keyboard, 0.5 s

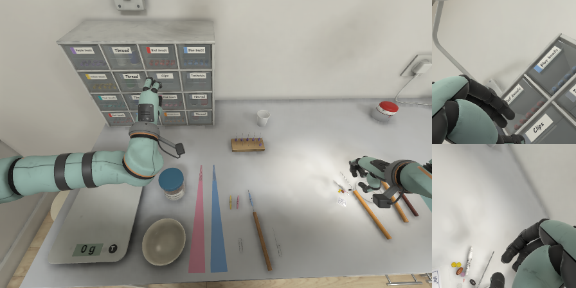R 384 431 237, 17 99 2, -8 0 100, 7, tips 14 25 91, 15 53 91, 5 37 63. L -148 276 410, -3 27 96, 1 96 -27, 19, tips 13 -23 104, 18 -55 105, 4 -55 105. Camera 482, 1 76 65, 100 -1 0

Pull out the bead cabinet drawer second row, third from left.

L> a2 f5 w21
